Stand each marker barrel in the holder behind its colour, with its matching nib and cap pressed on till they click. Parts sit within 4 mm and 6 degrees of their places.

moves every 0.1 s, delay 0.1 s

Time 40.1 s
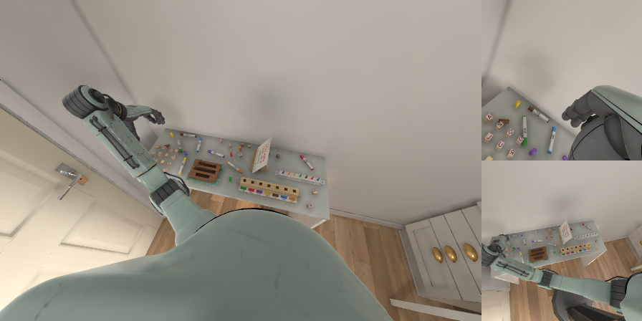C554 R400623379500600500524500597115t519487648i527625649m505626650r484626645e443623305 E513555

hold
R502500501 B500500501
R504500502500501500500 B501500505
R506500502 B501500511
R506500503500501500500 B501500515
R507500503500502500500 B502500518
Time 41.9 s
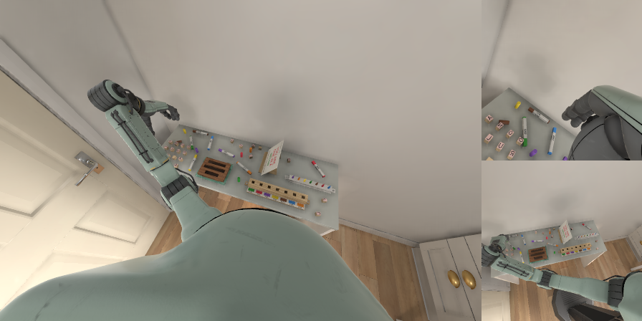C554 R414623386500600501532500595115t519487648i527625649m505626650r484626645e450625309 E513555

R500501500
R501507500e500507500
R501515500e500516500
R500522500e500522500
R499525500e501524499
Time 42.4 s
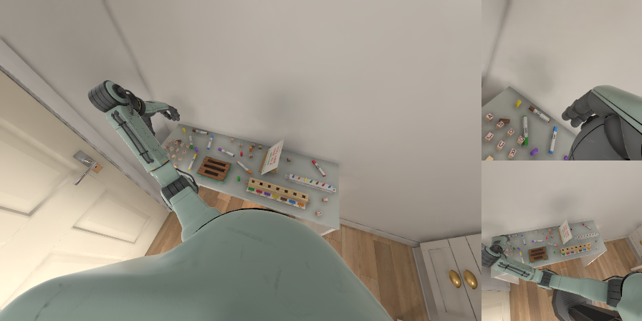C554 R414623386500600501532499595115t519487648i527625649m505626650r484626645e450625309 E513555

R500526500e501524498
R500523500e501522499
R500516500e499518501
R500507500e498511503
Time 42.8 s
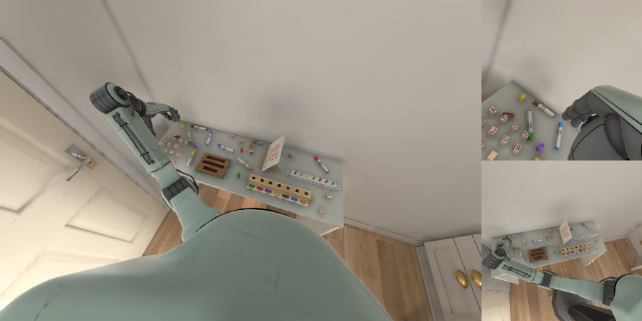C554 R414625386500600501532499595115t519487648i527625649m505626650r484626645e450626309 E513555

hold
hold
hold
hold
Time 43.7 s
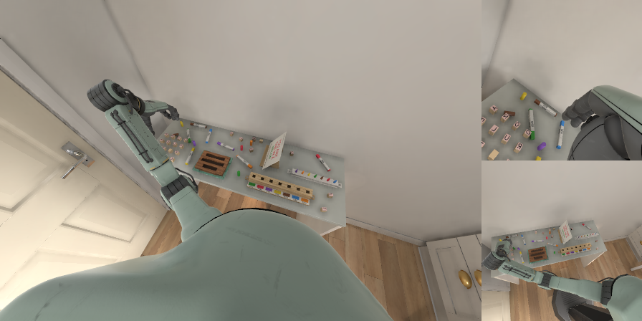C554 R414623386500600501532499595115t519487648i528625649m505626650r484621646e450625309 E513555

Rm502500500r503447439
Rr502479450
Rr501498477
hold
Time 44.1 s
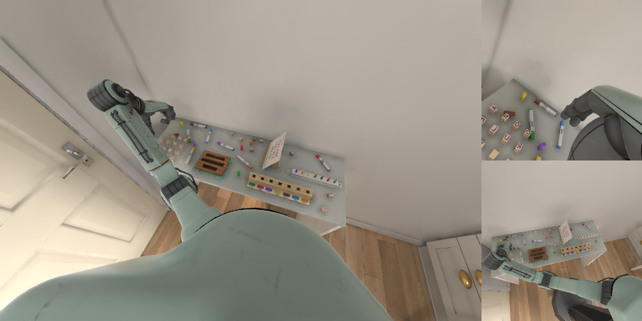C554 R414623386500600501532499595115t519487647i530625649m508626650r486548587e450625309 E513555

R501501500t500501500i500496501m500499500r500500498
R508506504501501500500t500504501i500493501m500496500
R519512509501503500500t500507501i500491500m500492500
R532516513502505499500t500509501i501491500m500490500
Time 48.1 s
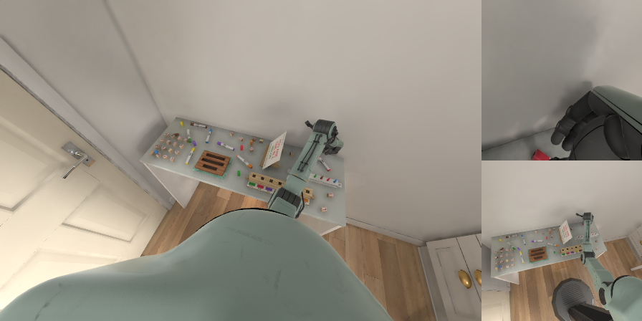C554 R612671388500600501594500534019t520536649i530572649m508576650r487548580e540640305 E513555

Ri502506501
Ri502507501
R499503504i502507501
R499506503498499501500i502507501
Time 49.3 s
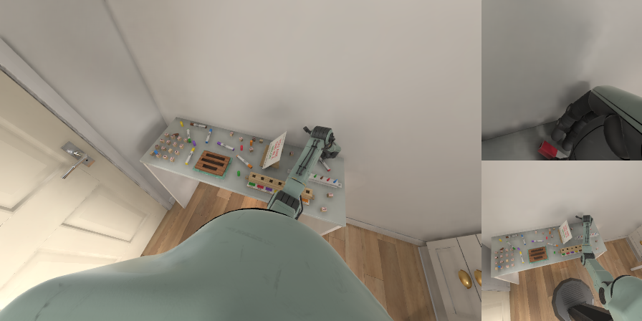C554 R612680386500600500594500534022t520536649i531579650m508576650r487548580e539642302 E513555

R498505504t500502500i499500500m500499500
Rt500505500i500495500m500495500
R498505503t500506500
Rt501507500i500494500m500495500
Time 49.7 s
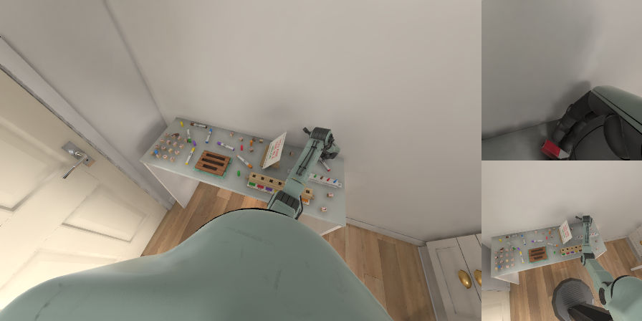C554 R613681387500600500594500534020t519536649i530577650m508574650r487548580e539642303 E513555

Rt502508499i500494500m500495500
Rt502509499i500494500m500495500
Rt502505499i500494500m500499500
Rt502512497i499496499m500497498r500500499
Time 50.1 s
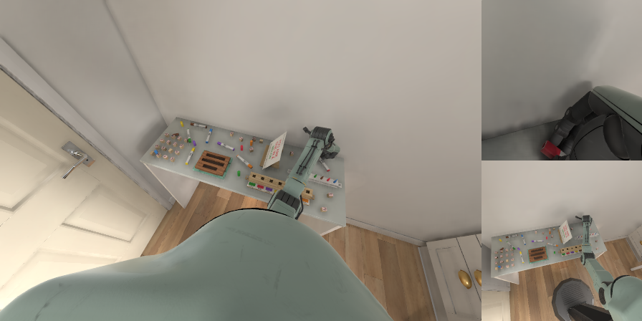C554 R612681387499600499594501534012t518538650i531570651m508569651r487548580e539641303 E513555

Rt503522493i498493497m500492496r500500497
Rt504530489i498489495m499488494r500500496
Ri498488495r500500496
Rt504529490i498487495m499487494r500500497
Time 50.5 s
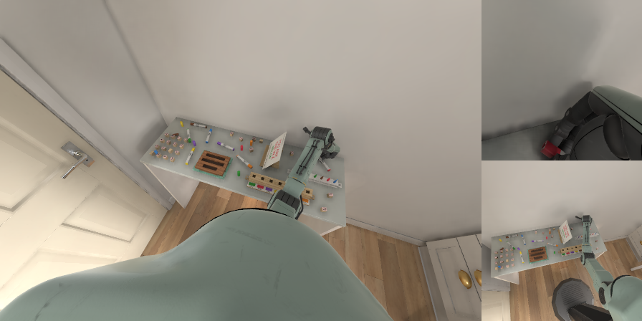C554 R612681387499600499594501534009t518541649i531569650m508569650r487548577e539641303 E513555

Rr500500497
Rt504529489r500500497
Rr500501497
Rt504528490i497488495r500501497
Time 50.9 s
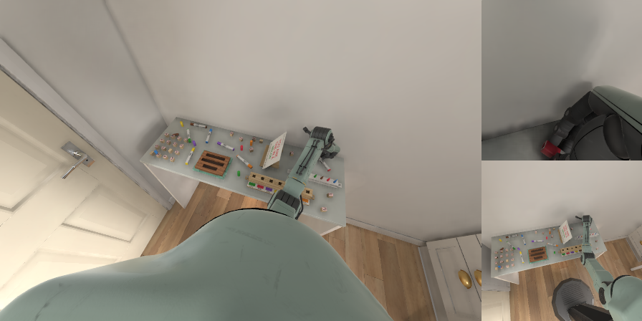C554 R612681387499600499594501534009t518541649i531568650m509569650r487548573e539641303 E513555

R498496500501498501500t504526490r500501497
R496484498503497503500t504525491i497489496m498488495r500501497
R489471491507496507500t504524492r500501498
R481465483511494511500i498489496r500502499
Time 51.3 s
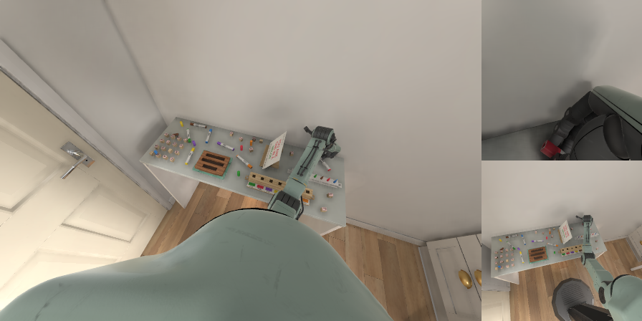C554 R611678386497600501593502536009t518541649i531569650m508569650r487550569e539642301 E513555

R474465478512492513500t504523492m500489495
R470468476512492513500i498489496
R467472476512492513500
R464474476511492514500
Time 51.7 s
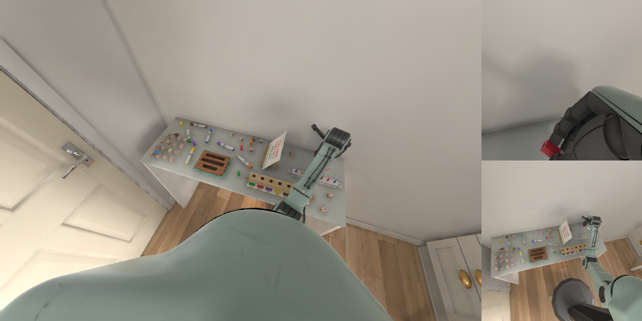C554 R601663378480596518588510547009t518541649i531569650m508569650r487552568e539647292 E513555

R462476476511491514500
R462479476512491514500
R461482476512492515500t503522493
R460484477512492515500
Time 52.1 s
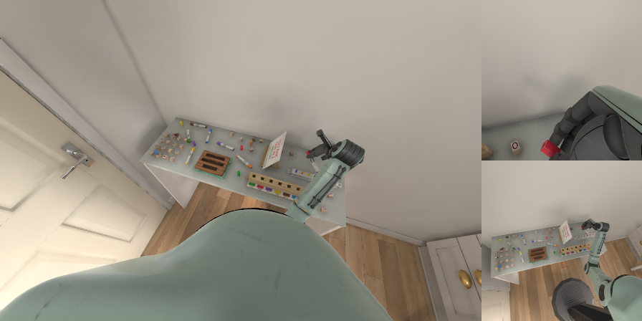C554 R584652368460586531579516559009t518541649i531569650m509569650r487552568e537653282 E513555

R460487479513491515500
R459490479513490515500
R459493481514490515500
R459496483514490516500
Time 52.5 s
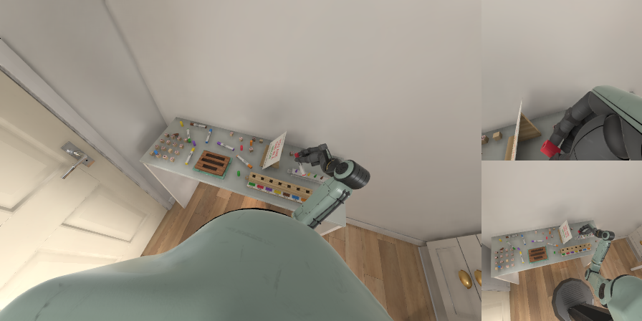C554 R566645359439569539567518572009t518541649i531569650m509569650r487552568e530658271 E513555

R459499484514490517500
R460502486515490517500
R461507489516490517500
R463511492516489518500
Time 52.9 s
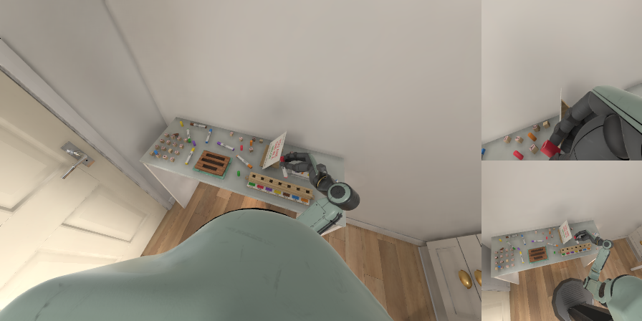C554 R547643352420544542552515584009t518541649i531569650m509569650r487552568e518663259 E513555

R469514496516489518500
R475517499516490517500
R484519501512493513500
R493519501508495509500
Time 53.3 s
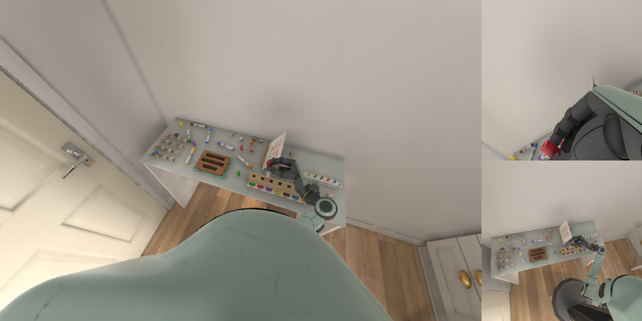C554 R533648350407512535536504593009t518541649i531569650m509569650r487552568e508664252 E513555

R498512500
R500504500
R500501500500500500500
hold
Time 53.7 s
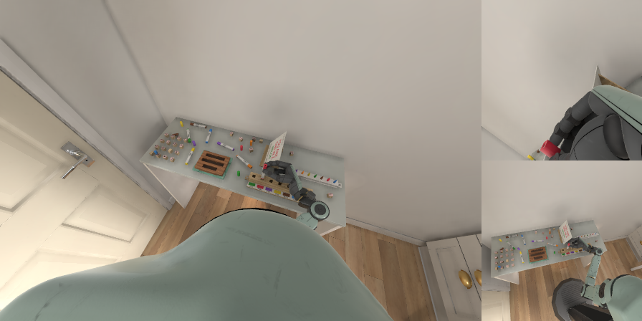C554 R531652350405502531531499595009t518541649i531569650m509569650r487552568e507664252 E513555

R500500500
R500499498499502500500
R500499496499503500500
R500500496500502500500
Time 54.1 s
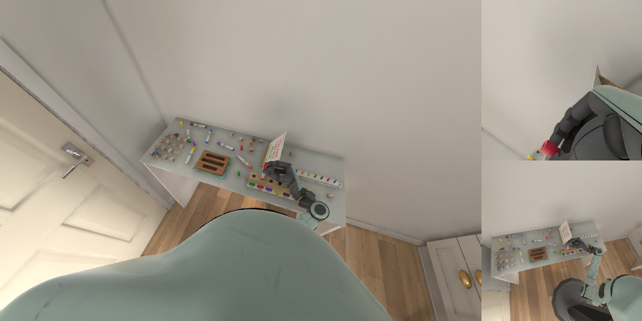C554 R531652349405501532532500595009t518541649i531569650m509569650r487552568e507664251 E513555

R500502498
R500503500
R500503501
R499503500
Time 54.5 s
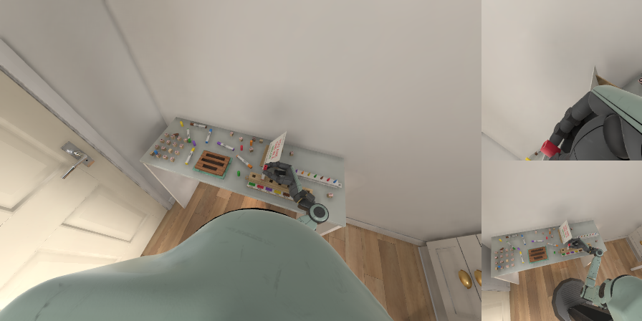C554 R531653349406501534534500594009t518541649i531569650m509569650r487552568e505664251 E513555

R499503500
R500504500
R501505500
R500506500
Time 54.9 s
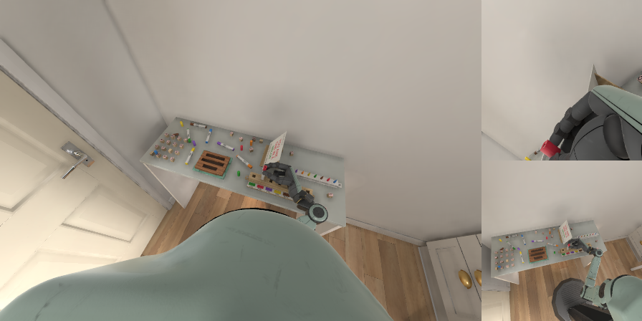C554 R531654349406501534534500594009t518541649i531569650m509569650r487552568e505664251 E513555

R500506500
R500506500
R500505500
R500505500
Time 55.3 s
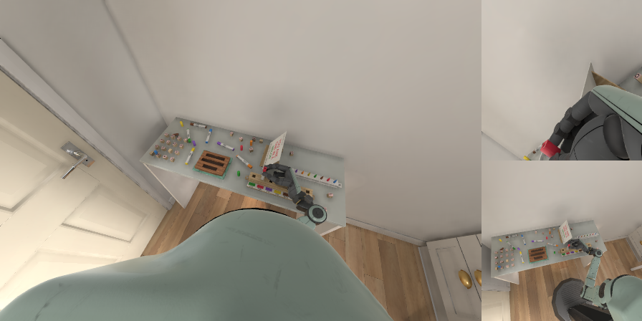C554 R531657349406501534534500594009t518541649i531569650m509569650r487552568e505664251 E513555

R500506500
R500506500t502522493i499490497
R500505500
R500504500
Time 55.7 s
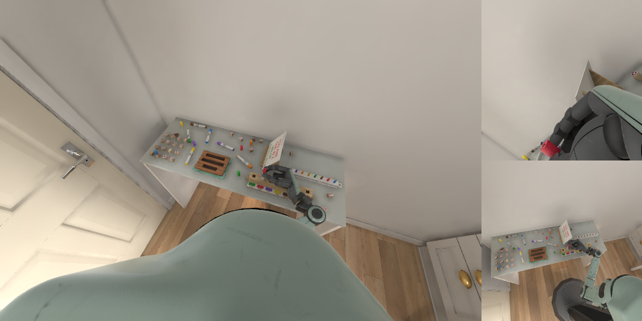C554 R531660349406501534534500594009t518541649i531569650m509569650r487552568e505664250 E513555

R500503500
hold
hold
Rt502519494i498492497m499490495
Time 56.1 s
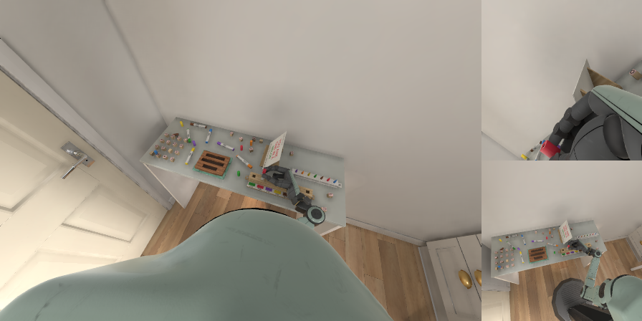C554 R531661349406501534534500594009t518541649i531569651m509569650r487552568e505664250 E513555

Rt501508498i499497499m499496498
Rt500499500i500501500m500501500
hold
Ri500501500
Rt500500499m500501500
Rt500498500i500502500m500502500
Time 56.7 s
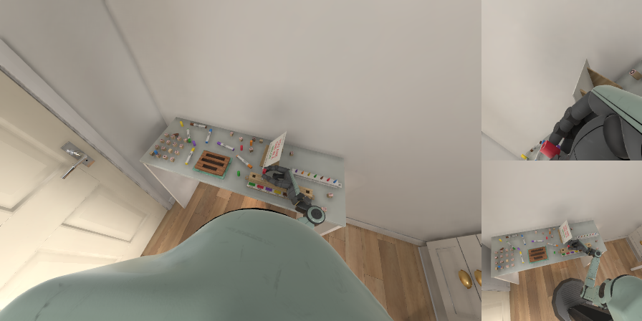C554 R531661349406501534534500594013t518539650i531570651m509570651r487552568e505664250 E513555

Rt500495499i500506499m500506499r500499502
Rt501495499r500498506
Rt501498500r500499506
Rt501501500i499501500r500499507
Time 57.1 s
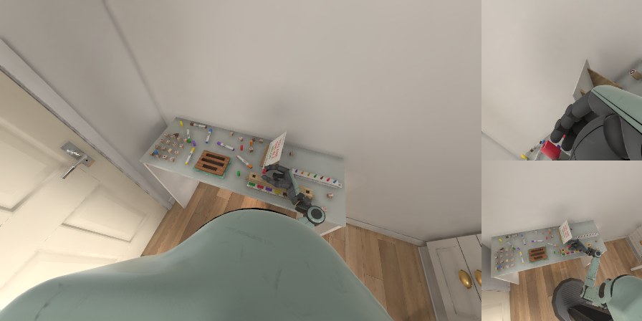C554 R531661349406501534534500594023t519534648i531576650m509576650r487550572e505664250 E513555

Rm499500500r500499506
R500499499
R503497499r500499502
R506494498
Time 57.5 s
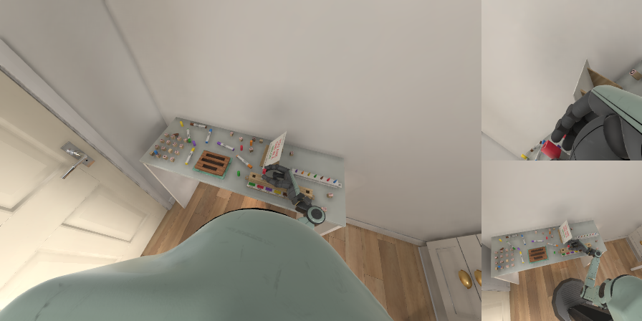C554 R531660349406501534534500594022t519535649i530576650m508576650r487549579e505664250 E513555

R511488496499501498500
R515482494498501496500r500500501
R510474493496501490500
R502467495493501484500
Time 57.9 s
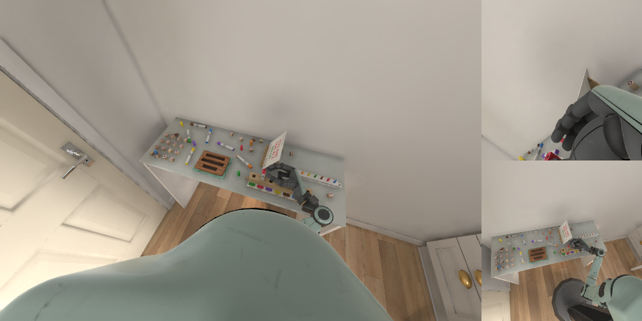C554 R536655347407507535535500594022t519536649i530576650m508576650r487548580e507664252 E513555

R487468503491501480500
R472473513491501479500
R464480520492501481500
R464486524493501484500
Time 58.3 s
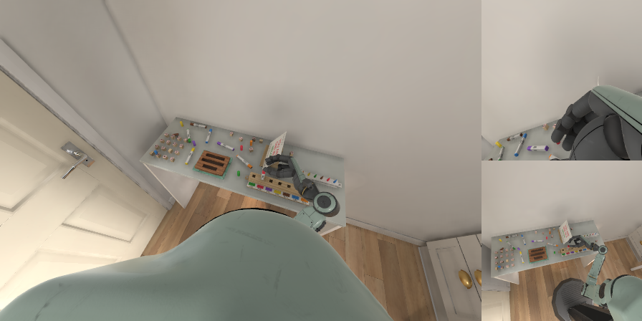C554 R529643350414539534537502593022t519536649i530576650m508576650r487548580e509664253 E513555

R466491525494501485500
R467493526494502486500
R467495527494502488500
R466497529495501488500
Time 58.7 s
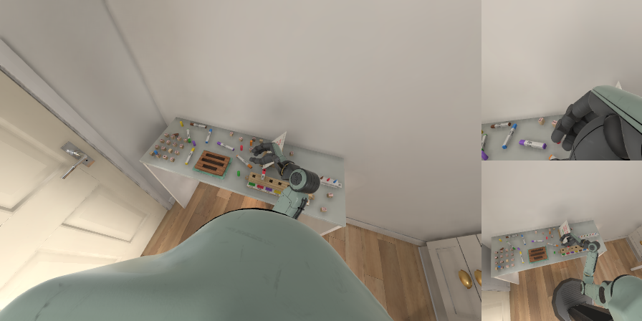C554 R514640361426560530540503592022t519536649i530576650m508576650r487549580e510664258 E513555

R466500530495501488500
R467501530495501488500
R467502531495501488500
R467503533495501487500
